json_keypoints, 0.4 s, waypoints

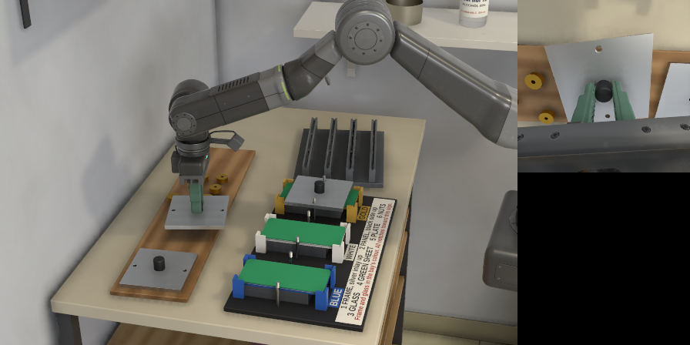R 744 172 71, 0 0 -100, -32 95 0, 21. Base. Camera 17 1526 948, 35 -81 -47, -92 -39 -2
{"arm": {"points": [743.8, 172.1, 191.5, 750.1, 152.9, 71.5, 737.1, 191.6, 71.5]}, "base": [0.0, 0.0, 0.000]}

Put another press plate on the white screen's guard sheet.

{"arm": {"points": [661.0, 165.5, 215.0, 668.2, 158.2, 95.0, 654.2, 173.0, 95.0]}}
